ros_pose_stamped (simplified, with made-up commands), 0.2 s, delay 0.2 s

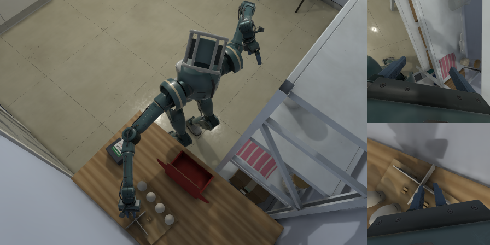R 439 -755 83, 38 -27 -88, -63 -77 -4, 24. L 155 283 403, 51 19 -84, 84 -31 44, 110. Base. Camera 624 -672 1671, -27 28 -92, 59 81 7
right_pose: {position: {x: 0.4388, y: -0.7554, z: 0.0834}, orientation: {x: 0.912, y: -0.331, z: 0.233, w: 0.061}}
right_gripper: {position: 0.0238}
left_pose: {position: {x: 0.1553, y: 0.2833, z: 0.4032}, orientation: {x: 0.761, y: 0.583, z: 0.271, w: 0.081}}
left_gripper: {position: 0.1100}
base: {forward: 0.0000, left: 0.0000, turn_left: 0.000}

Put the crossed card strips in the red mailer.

right_pose: {position: {x: 0.4322, y: -0.7552, z: 0.0822}, orientation: {x: 0.949, y: -0.191, z: 0.249, w: 0.033}}
left_pose: {position: {x: 0.1555, y: 0.2833, z: 0.4032}, orientation: {x: 0.761, y: 0.583, z: 0.271, w: 0.081}}
base: {forward: 0.0001, left: -0.0002, turn_left: 0.000}
